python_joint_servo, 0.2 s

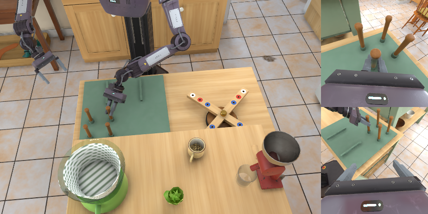R joints 81 76 -97 98 -40 25 -131, 528 -274 189, 31 64 -71, 92 -38 6, 110. L joints 35 28 -63 87 -3 -44 -121, 637 46 86, 77 -19 -61, -24 -97 0, 16. Torso joints 693. Camera 1347 530 1268, -55 -16 -82, -23 97 -3
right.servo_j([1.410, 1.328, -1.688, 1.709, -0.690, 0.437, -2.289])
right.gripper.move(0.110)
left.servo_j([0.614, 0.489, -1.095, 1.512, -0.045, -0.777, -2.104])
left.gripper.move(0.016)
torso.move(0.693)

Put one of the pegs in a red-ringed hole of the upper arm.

left.servo_j([0.615, 0.493, -1.088, 1.524, -0.057, -0.785, -2.100])
left.gripper.move(0.000)
